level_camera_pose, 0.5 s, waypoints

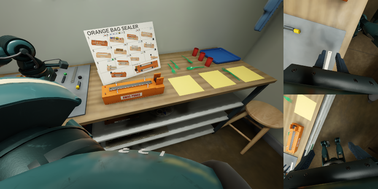R 270 49 198, 0 100 0, 82 0 -57, 110. L -358 338 310, 0 100 0, 29 0 -96, 33. Base. Head 34 46. Camera 434, 0 72 70, 100 0 0
R568512299500600500582500443110 L411584327500600500529500404033 B500500500 E500500

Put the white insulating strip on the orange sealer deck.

R567512299 L386591318500600500530500405033
